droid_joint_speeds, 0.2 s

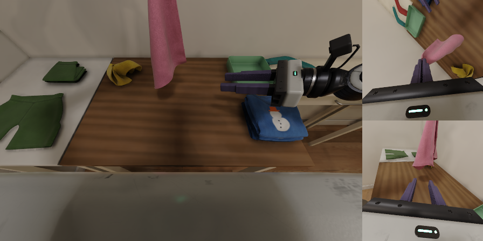R joints 81 85 -89 127 138 -26 -58, 435 -141 169, 41 85 -34, 90 -43 0, 41. L joints 125 33 -78 91 101 -82 111, 514 54 409, 55 -39 -74, -49 57 -66, 3. Torso joints 268. Base. Head 0 58. Camera 139 0 422, 53 0 -85, 0 -100 0

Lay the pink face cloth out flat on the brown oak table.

[-0.03, -0.08, 0.03, -0.10, 0.13, -0.07, -0.14, 0.68, 0.00, 0.00, 0.00, 0.00, 0.00, 0.00, 0.00, 1.00, 0.000, 0.000, 0.000, 0.00, 0.00, 0.00]
